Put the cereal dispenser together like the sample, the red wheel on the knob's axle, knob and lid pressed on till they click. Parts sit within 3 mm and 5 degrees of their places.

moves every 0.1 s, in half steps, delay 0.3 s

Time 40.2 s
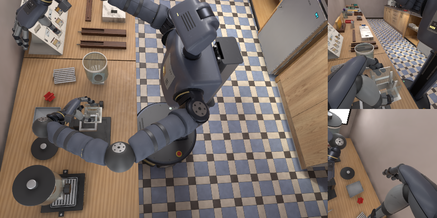C565 R420669386500600500423500436096t515488623i521606624m504606625r487607622l472604602e463672458 L457737348565576509506507400054t515489624i523420625m506421625r490457556l478459551e494682289

hold
Lt502470494
hold
hold
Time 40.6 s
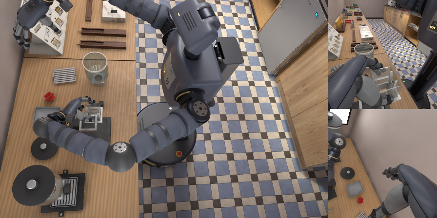C565 R419669386500600500423500436096t515488623i521606624m504606625r487607622l472604602e463672458 L457737348565576509506507400054t515489624i523420625m506420626r490457556l478459551e494682289

Lt502471495
L490504499
L476510497
L464520495
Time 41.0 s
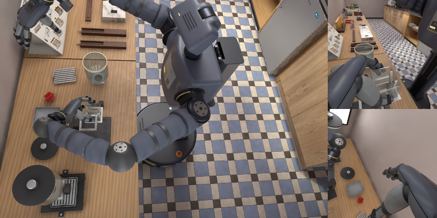C565 R420669386500600500423500436096t515488623i521606624m504606625r487607622l472604602e463672458 L458737348564576509506507400054t515489624i523420625m506420626r490457556l478459551e494682289

L460532494501500502500
L468536497
L482532499t502469494
L494520498
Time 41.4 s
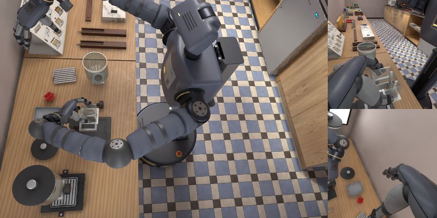C565 R420669386500600500423500436096t515488623i521606624m504606625r487607622l472604602e463672458 L451741347564576510506508400054t515490624i523420625m506421626r490457556l478459551e489686294

L501508498
hold
hold
hold
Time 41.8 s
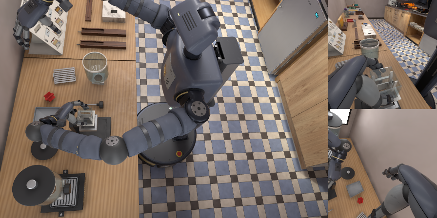C565 R420669386500600500423500436096t515488623i521606624m504606625r487607622l472604602e463672458 L448746347564576510506508400054t515489624i523420625m506421626r490457556l478459551e488690296

L499508502500498500500
L501518502
L501528502
L500534500
L500540500
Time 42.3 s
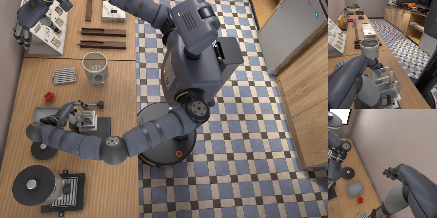C565 R420669386500600500423500436096t515488623i521606624m504606625r487607622l472604602e463672458 L448746347564576510507508401054t515489624i523420625m506421626r490457556l478459551e488690296

L500538500
L500528500
L500518500
L500512500
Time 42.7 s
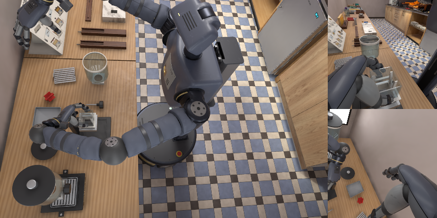C565 R420669386500600500423500436096t515488623i521606624m504606625r487607622l472604602e463672458 L448755347564576510507508401054t515489624i523420625m506421626r490457556l478459551e487696297

L500510500
L500506500
hold
hold
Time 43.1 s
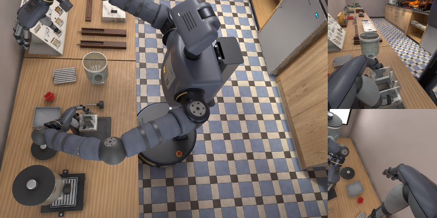C565 R420669386500600500423500436096t515488623i521606624m504606625r487607622l472604602e463672458 L448759347564576510507508401054t515489624i523420625m506421626r490457556l478459551e486698298

Lt501484498i499508499m500507498
Lt501500500i500501500m500501500
Lt500501500i500498500m500499500
Lt500502500i500497500m500497500
Lt500503500i500496500m500496500
Lt500506500i500493500m500492500r500501502l500501502
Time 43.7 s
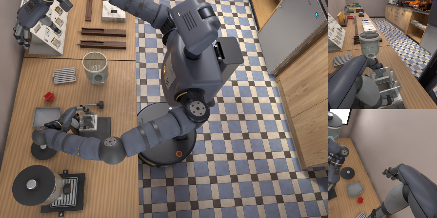C565 R420669386500600500423500436096t515488623i521606624m504606625r487607622l472604602e463672458 L448759347564576510507508401057t515491624i523419625m506420626r490457556l478459551e486698298

L502500501t500508500i500491500m500490500r501503503l500501504
Lt500505500r500502506l500501503
Lt500502500r500501504l501501505
Lt500499500r500500503l501501504
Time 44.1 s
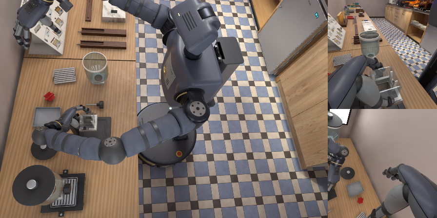C565 R420669386500600500423500436096t515488623i521606624m504606625r487607622l472604602e463672458 L448759347564576510507508401069t515496624i523413625m507413626r490458557l478459552e486698298

L498492499r500500502l501501504
L496478501r500500502
L494462500r500500502
L494454500r500500502
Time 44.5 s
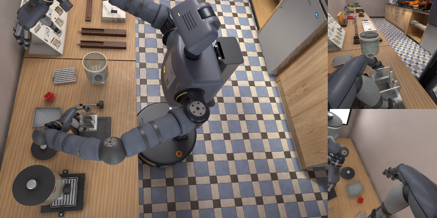C565 R420669386500600500423500436096t515488623i521606624m504606625r487607622l472604602e463672458 L448759347564576510507508401077t515499624i523408625m507408626r490460562l478461558e486697298

L496458501
L496468501
L498480499
hold
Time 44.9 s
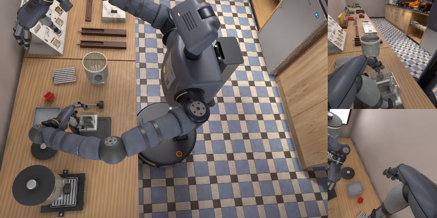C565 R420669386500600500423500436096t515488623i521606624m504606625r487607622l472604602e463672458 L447751347563577510507508401076t515499624i523408625m507408626r490460565l479461559e486693297

hold
L500500500
hold
R500496500 L500496500e499490504
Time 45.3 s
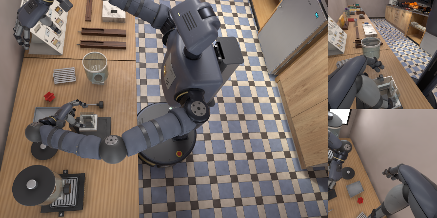C565 R420669386500600500423500436096t515488623i521606624m504606625r487607622l472604602e463672458 L447748347564576510507508401076t515499624i523408625m507408626r490460565l479461559e487692297

R500488500e500488500 L500488500e499482504
R502476501e500476500 L500476500e499474502
R502464501e500464500 L502464501e500466500
R502452501e501454498 L502452501e500456500
R502446501e501450496 L500446500e500452500
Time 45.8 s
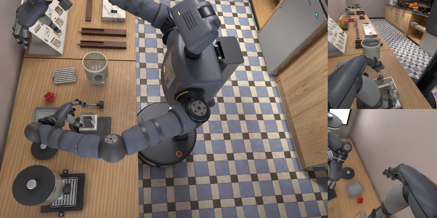C565 R420666386500600500423500436096t515488623i521606624m504606625r487607622l472604602e463669458 L446745347564576511507508401076t515499624i523408625m507408626r490460565l479461559e486689298

R500448500e501452496 L500450500e500454500
R500456500e501456498 L500456500e500456500
R500462500e500460500 L500462500e500460500
R500462500e500462500 L500460500e500462500
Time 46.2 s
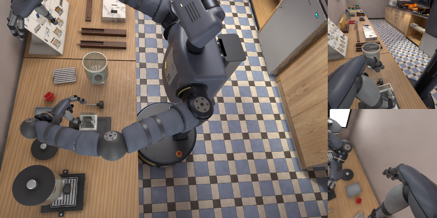C565 R420655386500600500423500436096t515488623i521606624m504606625r487607622l472604602e464659457 L447734347564576510507508401076t515499624i523408625m507408626r490460565l479461559e487679298

R500462500e500462500 L500462500e500462500
R500464500e499464502 L502464501e500462500
R500462500e499462502 L502462501e500462500
R500458500e500458500 L500458500e500460500
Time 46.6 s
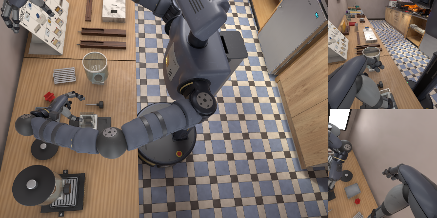C565 R420647386500600500423500436096t515488623i521606624m504606625r487607622l472604602e464650457 L446726347564576510507508401076t515499624i523408625m507408626r490460565l479461559e487670298

R500458500e500458500 L500460500e499460502
R502462499e500462500 L500462500e499460502
R502464501e500464500 L500462500e500462500
R500464500e500464500 L500462500e500464500
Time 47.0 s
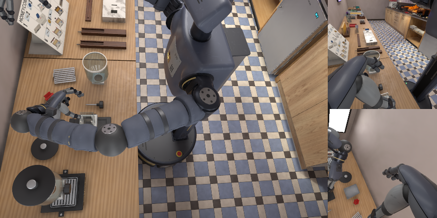C565 R420638386500600500423500436096t515488623i521606624m504606625r487607622l472604602e464642457 L447717347564576510507508401076t515499624i523408625m507408626r490460565l479461559e487662298

R500464500e499464502 L500466500e500466500
R500474500e496470505 L502474501e498468501
R500486500 L502486501
hold
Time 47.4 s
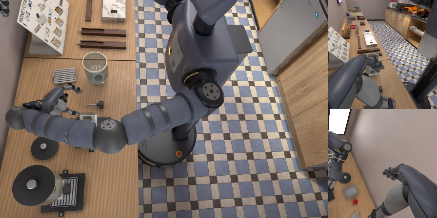C565 R420632386500600500423500436096t515488623i521606624m504606625r487607622l472604602e464636457 L447710347564576510507508401076t515499624i523408625m507408626r490460565l479461559e487656298

hold
R500498500 L498498499
hold
hold
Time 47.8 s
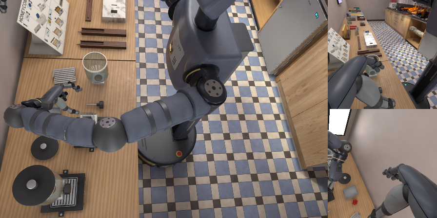C565 R420629386500600500423500436096t515488623i521606624m504606625r487607622l472604602e463632458 L447708347564576510507508401076t515499624i523408625m507408626r490460565l479461559e486652298

B500500504
B500500513
B500500525
L501500496 B500500537
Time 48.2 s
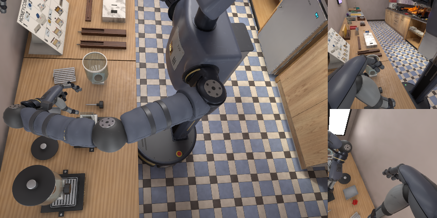C565 R420629386500600500423500436096t515488623i521606624m504606625r487607622l472604602e463632457 L447708347564576511507508401076t515499624i523408625m507408626r490460565l479461559e487652298

R502500492 L502500492 B500500548
B500500557
R504500495 B500500564
R503498497 B500500570
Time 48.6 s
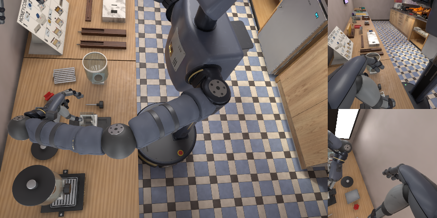C565 R421629371500600500430500429096t515488623i521606624m504606625r487607622l472604602e457632447 L452708335562576517517508402076t515499624i523408625m507408626r490460565l479461559e497652290

L502498501 B500500575
B500500578
B500500579
B500500579
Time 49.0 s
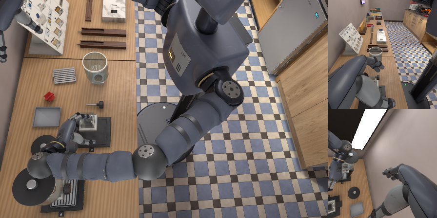C565 R430629341500600500446500416096t515488623i521606624m504606625r487607622l472604602e449632423 L467708312558576529537508407076t515499624i523408625m507408626r490460565l479461559e520652278

B500500576
B500500571
B500500565
B500500557
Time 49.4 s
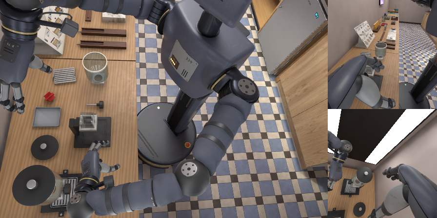C565 R446629310500600500467500406096t515488623i521606624m504606625r487607622l472604602e446632395 L489708291549576542558508419076t515499624i523408625m507408626r490460565l479461559e549651270

B500500548
R497500503 B500500538
L497500503 B500500527
B500500514
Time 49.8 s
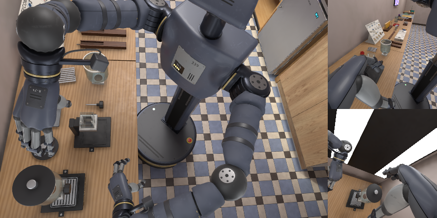C565 R463629291500600500484500401096t515488623i521606624m504606625r487607622l472604602e448632374 L509708279541576550571508430076t515499624i523408625m507408626r490460565l479461559e571651269

R494500505 L495500503
hold
hold
hold
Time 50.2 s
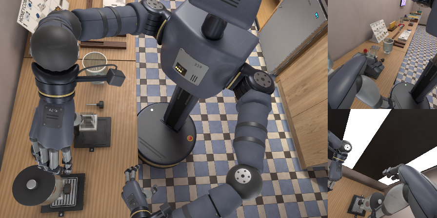C565 R468629286500600500489500401096t515488623i521606624m504606625r487607622l472604602e449632368 L515708277538576552574508434076t515499624i523408625m507408626r490460565l479461559e577652269

hold
hold
hold
L499498502
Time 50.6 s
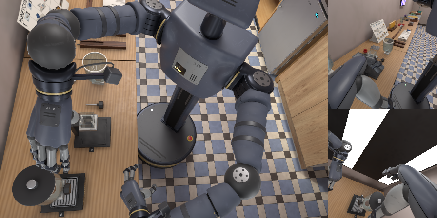C565 R468629286500600500489500401096t515488623i521606624m504606625r487607622l472604602e449632368 L514708277538576552574508433076t515499624i523408625m507408626r490460565l479461559e577652269

hold
hold
hold
Ri501500500r500494501l500499500
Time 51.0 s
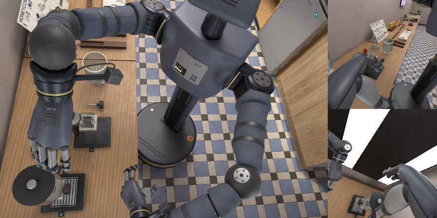C565 R468629286500600500489500401096t515488623i521606624m504606625r487607622l472604602e449632368 L514708277538576552574508433076t515499624i523408625m507408626r490460565l479461559e577652269

Ri502500500m501500500r500467498l502482507
Rm502500500r502439474l505451500
Ri502500500m502500500r502446453l507438474
Rr504472453l505458454
Rr502494474l503485462
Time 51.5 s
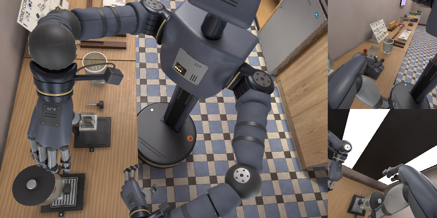C565 R468629286500600500489500401096t515488623i522605624m504606625r487594623l472599605e449632368 L514708277538576552574508433076t515499624i523408625m507408626r490460565l479461559e577652269

Rr500499492l500501482
Rr500500494l501501493
hold
R498504499501502498500r500500498
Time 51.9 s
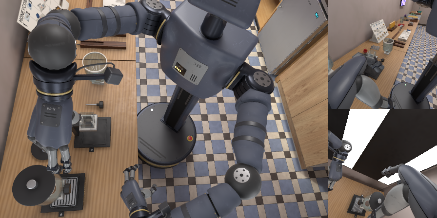C565 R468629286500600500489500401096t515488623i524605624m506606625r490540572l478538566e449632368 L514708277538576552574508434076t515499624i523408625m507408626r490460565l479461559e577652269

R496510501500504492500r500500499
R494516500502508486500
R492522500504514480500
R488530498506518473500e486518511
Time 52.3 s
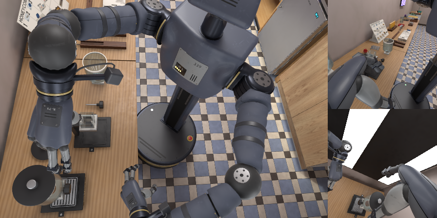C565 R468630286501600500488500401096t515488623i524605624m506606625r490540567l479539560e448633368 L514708277538576552574508434076t515499624i523408625m507408626r490460565l479461559e577652269

R486538498506520466500e481522515
R484544499507526462500e478528516
R481548501509530457500e478534516
R477552501512534452500e478538518
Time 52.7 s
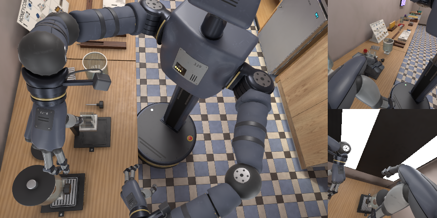C565 R466635286518598502478506403096t515488623i524605624m506606625r490540566l479539559e446636370 L514708277538576552574508434076t515499624i523408625m507408626r490460565l479461559e577651269

R475556501516540446500e477540520
R472560502517544443500e475546528
R469564505520548439500e474546530
R464566508525552437500e476550537
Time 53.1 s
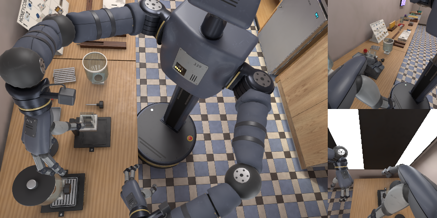C565 R463645286550587501461524411096t515488623i524605624m506606625r490540566l479539559e441644374 L514708277538576552574508434076t515499624i523408625m507408626r490460565l479461559e577651269

R460568509528556433500e478552539
R457572512534560429500e479556542
R452574515537562425500e480554544
R444578519541564425500e483550549
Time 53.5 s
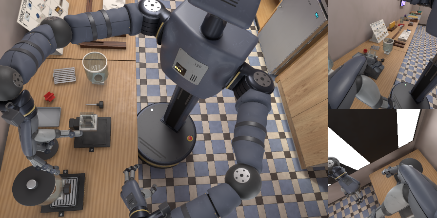C565 R457658286582556488451558435096t515488623i524605624m506606625r490540566l479539559e436655381 L514708277538576552574508434076t515499624i523408625m507408626r490460565l479461559e577652269

R438584525546566424500e486550554
R436586531548568423500e488550559
R434592539551568421500e490544562
R432596546553568420500
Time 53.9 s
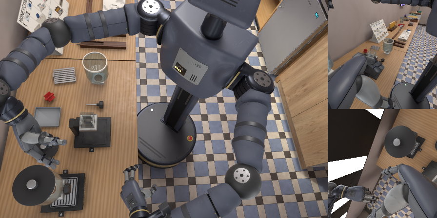C565 R447673288589515457473594477096t515488623i524605624m506606625r490540566l479539559e432666392 L514708277538576552574508434076t515499624i523408625m507408626r490460565l479461559e577652269

R429596554556568419500
R431598563556568417500
R433600572556566417500
R437598579556564417500
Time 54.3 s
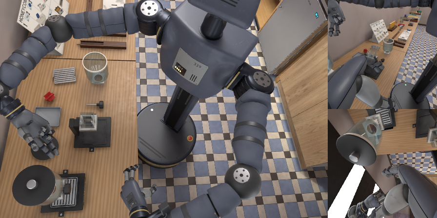C565 R431692296558494419530594515096t515488623i524605624m506606625r490540566l479539559e430676406 L514708277538576552574508434076t515499624i523408625m507408626r490460565l479461559e577652269

R441594585554564418500
R446590590551562419500
R450586596549560421500
R456578598546558424500
